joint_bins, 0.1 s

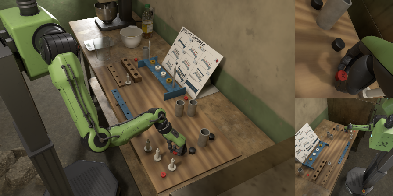R joints -9 37 94 -73 63, 388 -471 33, -11 -8 -99, 56 -83 0, 20, tips 15 29 125, 24 64 126, 7 64 126, -10 41 66. Torso joints 887. Base. Camera -130 -925 969, 46 59 -66, 79 -61 0

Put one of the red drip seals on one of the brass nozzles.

128 128 128 128 128 7 129 132 127 127 126 127 127 127 127 128 128 126 128 128 128 128
